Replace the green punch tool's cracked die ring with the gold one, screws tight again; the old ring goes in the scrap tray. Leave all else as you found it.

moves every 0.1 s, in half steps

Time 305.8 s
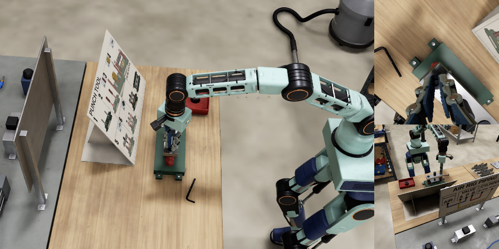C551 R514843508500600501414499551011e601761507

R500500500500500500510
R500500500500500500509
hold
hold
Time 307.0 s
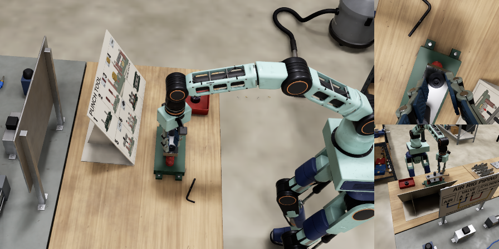C551 R513842508500600501423501436032e601760512

R500500500500394500500
R500500500500394500500
R500500500500392500500
R500500500500392498500
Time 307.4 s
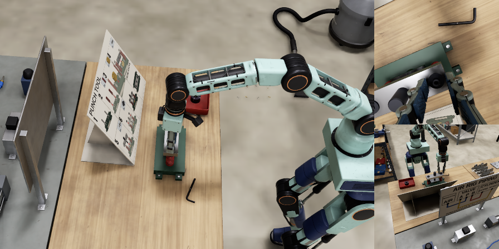C551 R514842508500600501493501400032e601760516

R500500500500392498500
R500502500500394500500
R500500500500394500500
R500498500500394500500
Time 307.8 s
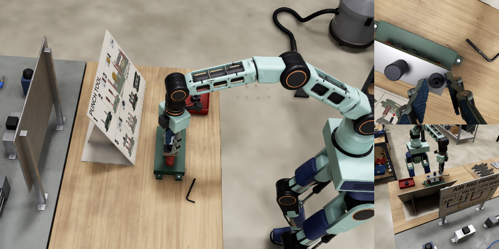C551 R513842507500600501567501426032e600761519

R498500500500392500500
R500502500500392500500
R500500500500394500500
R500500500500392500500
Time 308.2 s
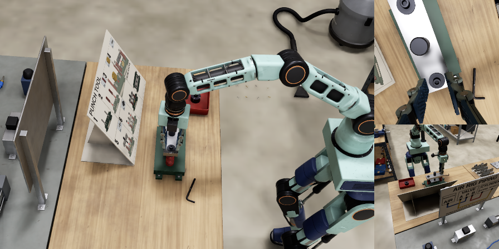C551 R513842507500600501600500497032e599761523

R500500500500394500500
R500502500500394498500
R500500500500394498500
R500500500500394500500
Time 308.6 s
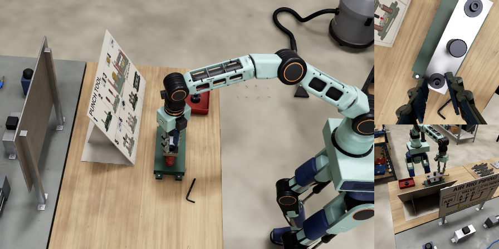C551 R513842507500600501571499570032e598763526

R500502500500392500492e498510523
R500504500500394500500
R500504500500400500500
R500500500500436500500
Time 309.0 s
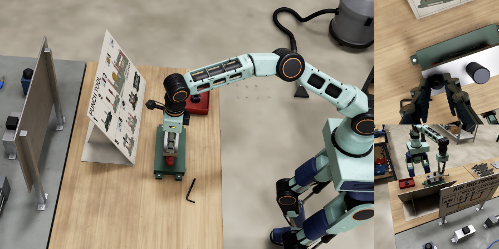C551 R513843507500600501505499600024e598765530

hold
hold
R502500500500502500476
hold
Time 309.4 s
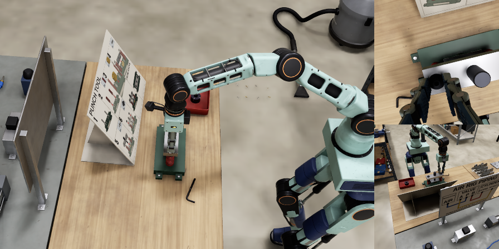C551 R513843507500600501501499600022e598765530

R500500500
hold
hold
hold
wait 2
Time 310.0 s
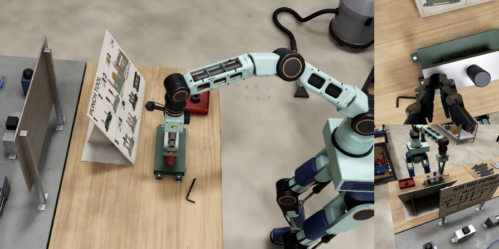C551 R513843507500600501502499600011e598765530

R498500500500542500500
R498500500500586500500
R500500500500604500500
R500500500500606502500
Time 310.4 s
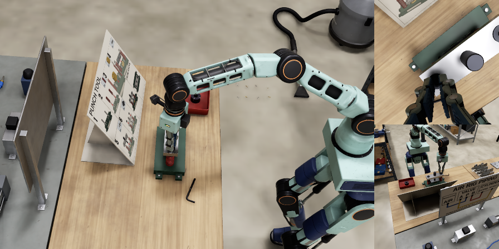C551 R513843508500600501550499586011e598764528

R500500500500604502500
R498500500500604500500
R498500500500604500500
R500500500502606500500
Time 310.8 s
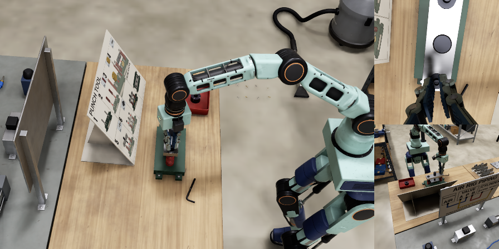C551 R513843508500600500597500525011e599762525

R500500500502604500500
R500500500500604500500
R500500500500604500500
R500500500500606500500
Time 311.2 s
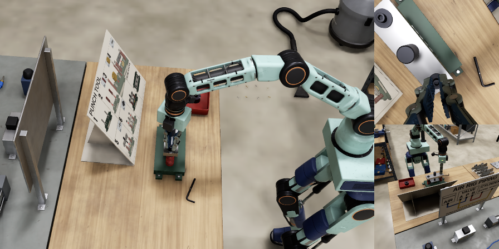C551 R514843508500600500586500449011e599761521

R500500500502606500500
R498500500502604500500
R500500500500604500500
R500500500500604502500
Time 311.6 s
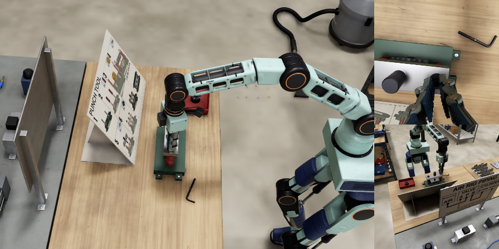C551 R514843508500600500524500403011e600761518

R500500500500604500500
R500500500500606500500
R500500500502606500500
R500500498502606500500
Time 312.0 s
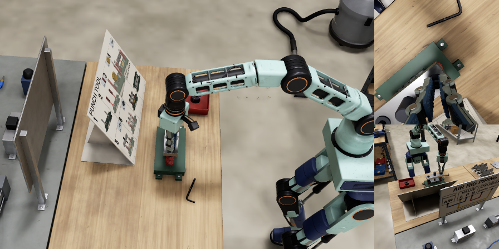C551 R514843508500600500448501415011e600760514

R500500498500604500500
R500500500500604502500
R500500500500604500500
R500500500500604500500
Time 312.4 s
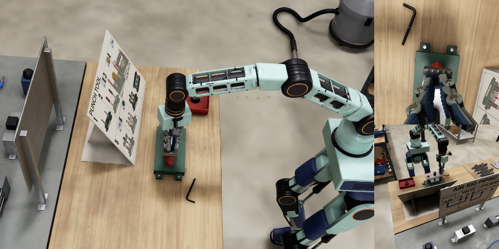C551 R514843508500600500403500477011e601761511

R500500498500604500500
R500500498502598500500
R500500498502562500500
R500500500500524500500
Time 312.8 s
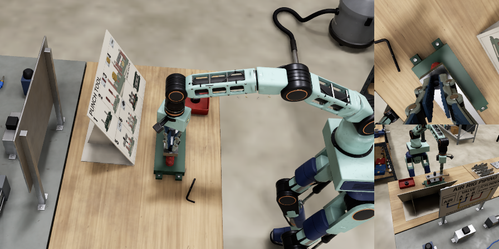C551 R513843507500600501408500540012e601761507

hold
hold
R500500500500500500516
hold
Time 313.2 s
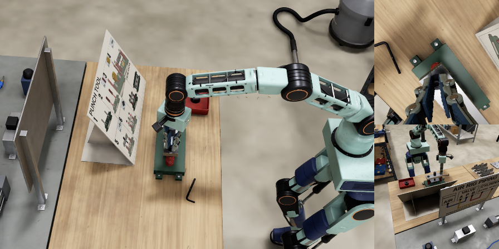C551 R513843507500600501409500542012e601761507

hold
hold
hold
hold
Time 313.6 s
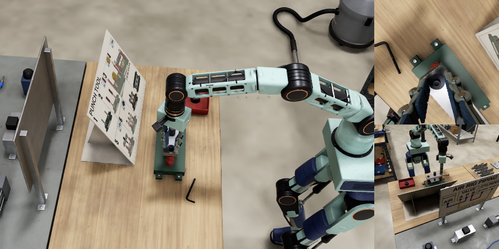C551 R513843507500600500409500542028e601761507

R500474500
R508452499498500500506
R536456494484500503500
R567480487466498504500
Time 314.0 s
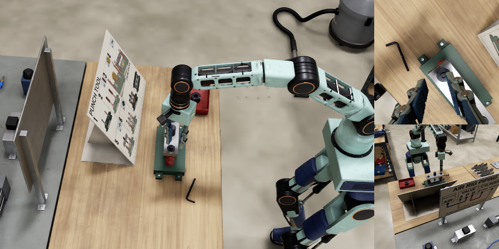C551 R519836506499600492409502542034e605755509

R579500485454498505500
R576516481447498509500
R567532479445498511500
R556546481448496515500e527478579
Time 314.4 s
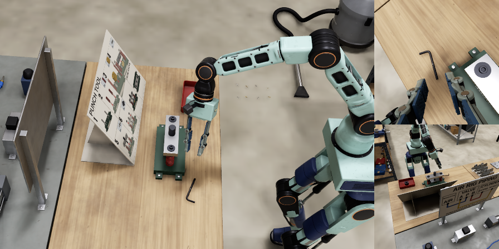C551 R535841502492589455408510537034e618740522

R535564480449498521500
R516574483452500526500
R502578486460502527500
R494568489467504524500
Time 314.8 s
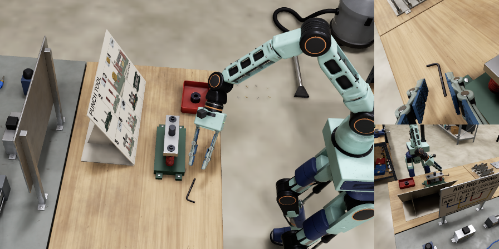C551 R538856498477568430406504535034e616744539

R492554491477504520500
R493540495484504515500
R497522496491502508500
hold
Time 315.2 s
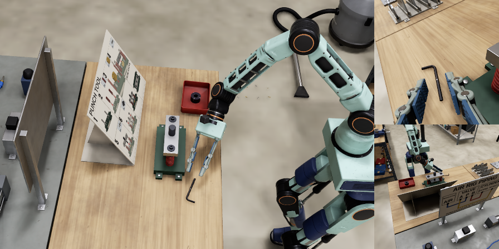C551 R537863496470558424407500537034e612752549

hold
R499516492500500500484
R498530486500498498500
R495534485
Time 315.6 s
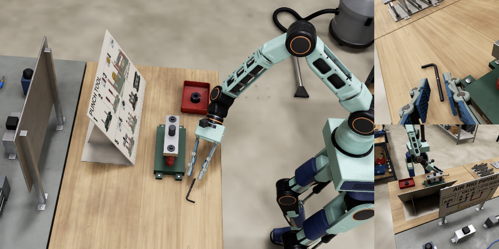C551 R537867494471558424407500536021e610755549

R496530487500498500500
R498524488
R496520490
R497518492
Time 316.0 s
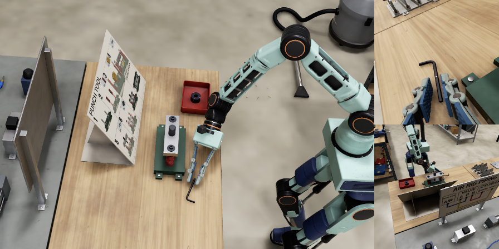C551 R536872492472558423406500535018e606759549

R497516492
hold
R499506496
hold
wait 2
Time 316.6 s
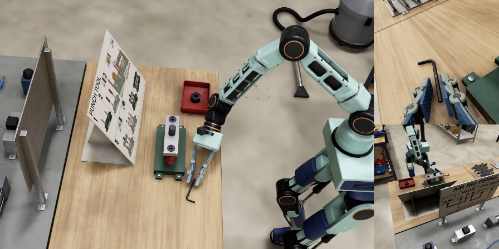C551 R536873492471557423406500535018e606760550

R499504496500500500491
R499504496500500500491
R500504498500500500492
R498504500500500500492
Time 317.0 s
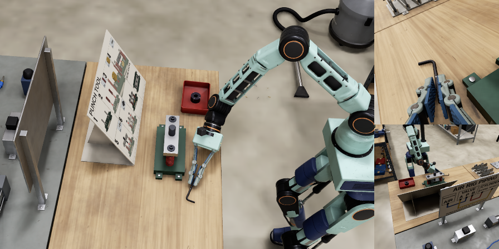C551 R536873491471557423406500535007e606760550

hold
hold
hold
hold
R500484502
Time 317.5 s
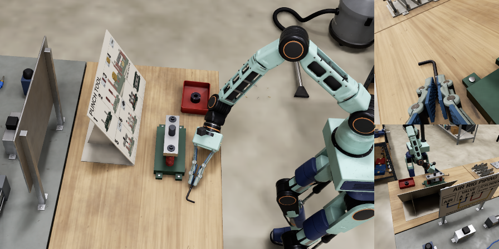C551 R536873491471557423406500535006e605761550

R498466502502502500500
R497450507509504503500
R496446511515506506500
R493430519526512510500
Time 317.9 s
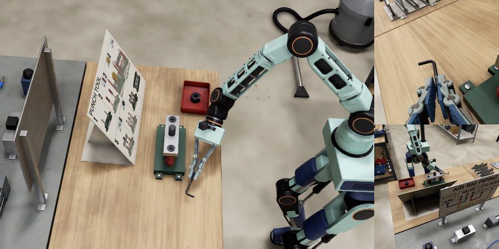C551 R535865492469560426407497537006e611751546

R489416530537516516500
R488406536544516519500
R486406539546516521500
R484408541546514523500
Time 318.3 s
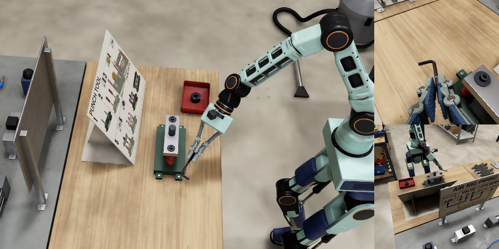C551 R532844500451574454415471543006e631732533

R483410545547510525500
R480418550547506527500
R478428554545504527500
R475432559543506529500
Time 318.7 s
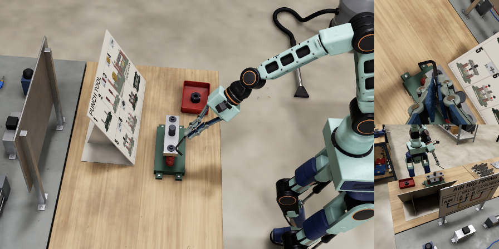C551 R529826511435574483425442532006e646724523

R474436563544506531500
R474446565542510534500
R476456567538514534500
R486474573536520535500
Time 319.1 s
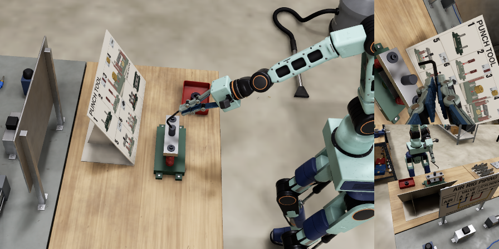C551 R523814525418557508444418515006e652722520

R498496573532524535500
R519538552528524532500
R535574531525524528500
R539580514522524523500
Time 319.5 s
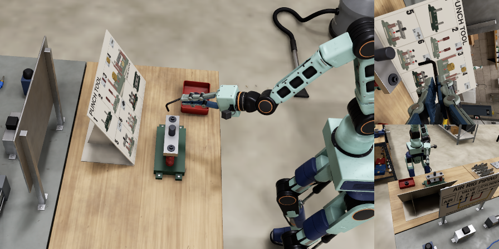C551 R527820536411532532467406503006e641726518

R534572507517522517500e404554457
R525556506512516512500e427548461
R517538503507510507500
R509520503503506504500
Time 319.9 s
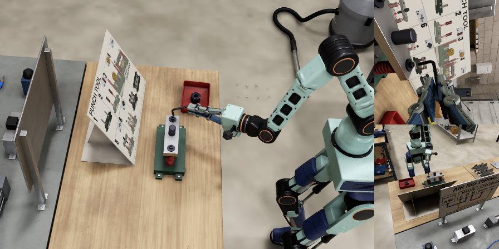C551 R532831537413520545476403497006e625736510

hold
hold
hold
R500506498
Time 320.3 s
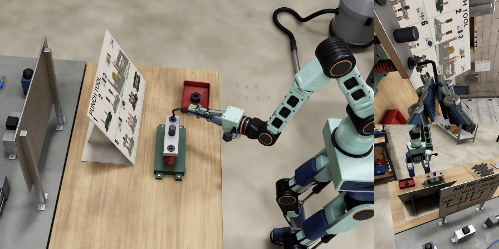C551 R533833537413519546477403497006e624737510

R500510498502500500500
R498512498
R498510498
R498508500
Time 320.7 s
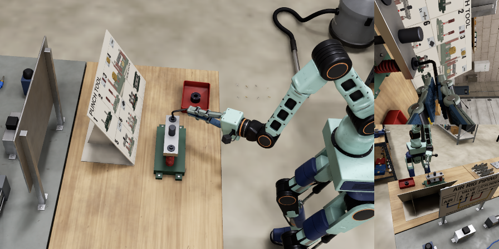C551 R532835537413518547478403496006e622738509

R498506502
R496506503500500500500
R498506500499500504500
R502510498498500512500
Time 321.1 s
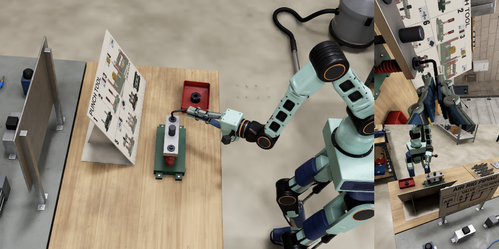C551 R532836537413516547480402497006e620740509

R504516499497500519500
R504518501497498519500
R504516501497498519500
R504512499498498514500
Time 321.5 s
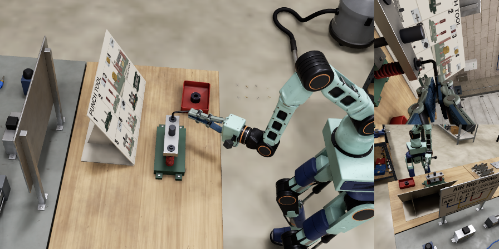C551 R534839537411504546495400499006e611748507

R502508500500500510500
hold
hold
hold
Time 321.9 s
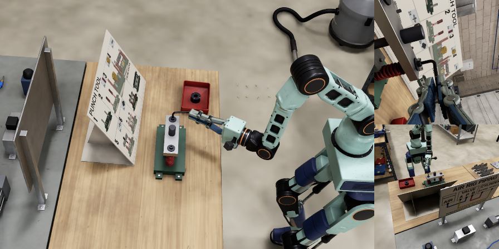C551 R534840537411501546498400499006e609751506

R500502500500500500510
hold
hold
hold
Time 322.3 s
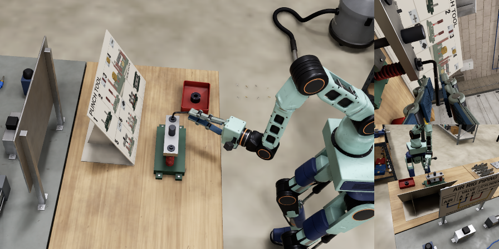C551 R534840537411501546498400499016e608752506

R505498505
R516498512
R520500511
R511500506
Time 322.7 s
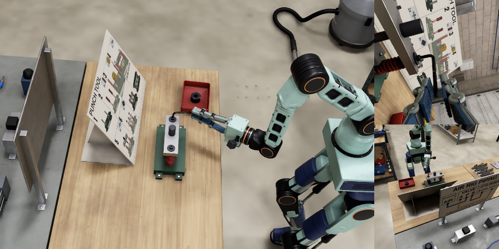C551 R537840539411502546498400499016e609751507

hold
hold
hold
R500500498500500500484
hold
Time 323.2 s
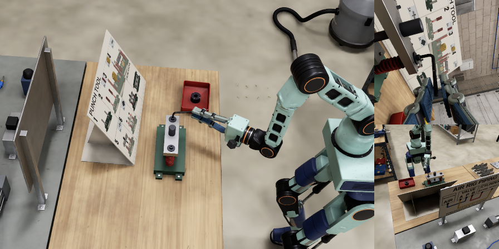C551 R537840539411501546498400499011e609751507

hold
hold
hold
hold
R499500496500506500500
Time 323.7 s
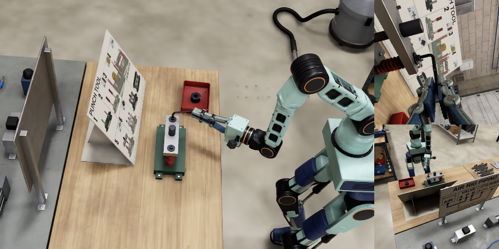C551 R537840539411501546498400499006e609751507

R500500488500516500500
R499500482500520500500
R499502480500520500500
R498502478498518500500
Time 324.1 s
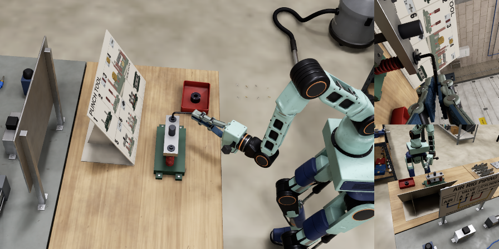C551 R536840536419501558498400499006e609752502

R496500474498522500500
R495500470500524498500
R493502469500526498500
R493502473498518500500
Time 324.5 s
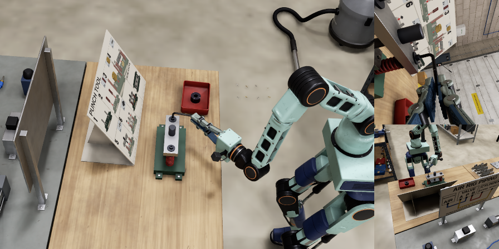C551 R535840532433501574498400499006e607756497

R497502480498506500500
hold
hold
R498502488500498498500
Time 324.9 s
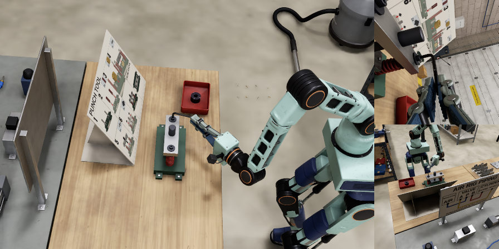C551 R535840531436501576498400500006e607757496

R498502488500500498500
hold
R500502488500498500500
hold
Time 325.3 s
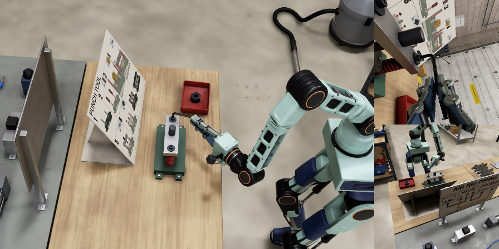C551 R535840530437501577498400500006e607757496

hold
R498502488
R498502486500500500500
hold
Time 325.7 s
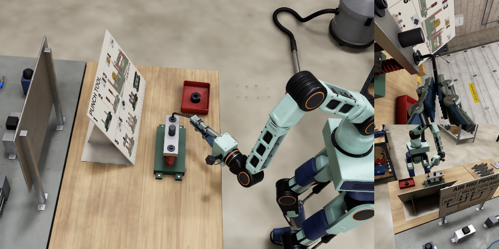C551 R535840530437501578498400499006e606758496

hold
R500502490498498498500
hold
hold
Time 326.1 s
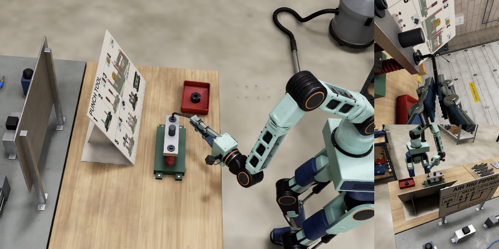C551 R535840530438501578498400500006e606758496

R498502488500500500500
R498502486500502500500
hold
hold
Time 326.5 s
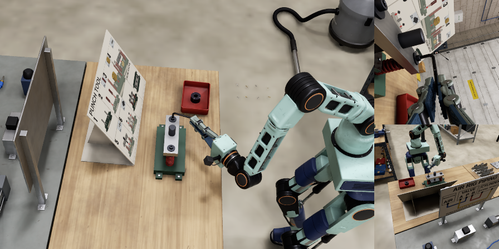C551 R534840529440501580498400500006e606759495

hold
R498502488500500500500
R498502486500502500500
hold
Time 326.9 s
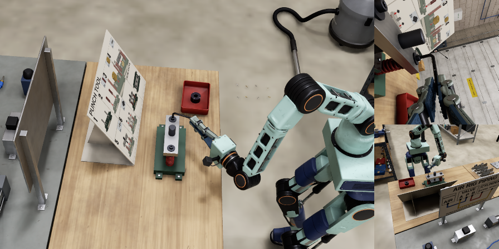C551 R534840529441500581498400499006e606759495

R498502488498498498500
hold
hold
R498502488500500500500
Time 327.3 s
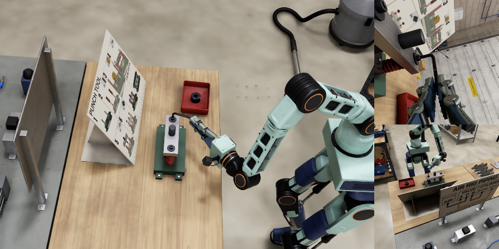C551 R534840529442501581498400500006e606759495

R498502486500502500500
hold
hold
R496502487500498500500
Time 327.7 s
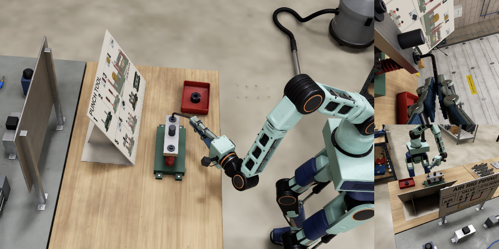C551 R534839529443501582498400500006e605760494

R495502485500500500500
hold
hold
R499502492498492500500
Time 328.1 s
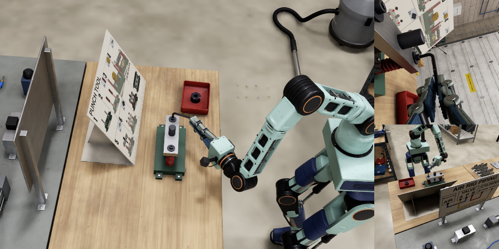C551 R534840529444500583498400499006e605761494

R502502498498488500500
R505502507500482500500
R507502515500478498500
R506502513500484498500
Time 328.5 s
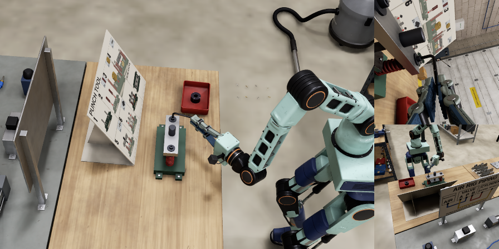C551 R535840531433501574498400500006e607757496

hold
hold
hold
hold
hold
